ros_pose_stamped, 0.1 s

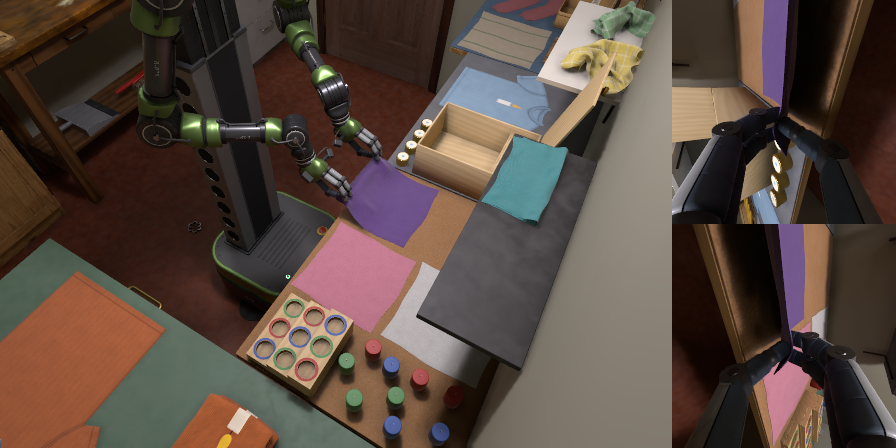R 385 -96 886, 85 0 -52, 52 0 85, 0, tips 0 -2 145, 12 10 147, -12 9 147. L 385 95 885, 85 -1 -53, -53 0 -85, 0, tips 0 2 145, 12 -9 147, -12 -8 147. Base. Camera 805 -830 1909, -31 50 -81, 86 51 -1
right_pose: {position: {x: 0.3849, y: -0.0961, z: 0.8858}, orientation: {x: 0.617, y: 0.617, z: 0.345, w: 0.347}}
right_gripper: {position: 0.0000}
right_thumb: {thumb_x: 0.0000, thumb_y: -0.0019, thumb_z: 0.1453}
right_index: {index_x: 0.0115, index_y: 0.0096, index_z: 0.1473}
right_middle: {middle_x: -0.0115, middle_y: 0.0088, middle_z: 0.1469}
left_pose: {position: {x: 0.3849, y: 0.0952, z: 0.8853}, orientation: {x: -0.615, y: 0.620, z: -0.346, w: 0.343}}
left_gripper: {position: 0.0000}
left_thumb: {thumb_x: 0.0000, thumb_y: 0.0016, thumb_z: 0.1450}
left_index: {index_x: 0.0115, index_y: -0.0088, index_z: 0.1467}
left_middle: {middle_x: -0.0115, middle_y: -0.0076, middle_z: 0.1470}
base: {forward: 0.0000, left: 0.0000, turn_left: 0.000}

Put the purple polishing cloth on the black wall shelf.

right_pose: {position: {x: 0.4132, y: -0.0977, z: 0.9324}, orientation: {x: 0.610, y: 0.611, z: 0.354, w: 0.359}}
right_thumb: {thumb_x: 0.0000, thumb_y: 0.0229, thumb_z: 0.1291}
right_index: {index_x: 0.0115, index_y: -0.0132, index_z: 0.1359}
right_middle: {middle_x: -0.0115, middle_y: -0.0126, middle_z: 0.1362}
left_pose: {position: {x: 0.4130, y: 0.0961, z: 0.9328}, orientation: {x: -0.608, y: 0.613, z: -0.358, w: 0.356}}
left_thumb: {thumb_x: 0.0000, thumb_y: -0.0224, thumb_z: 0.1286}
left_index: {index_x: 0.0115, index_y: 0.0127, index_z: 0.1358}
left_middle: {middle_x: -0.0115, middle_y: 0.0135, middle_z: 0.1357}
base: {forward: -0.0001, left: 0.0000, turn_left: 0.000}
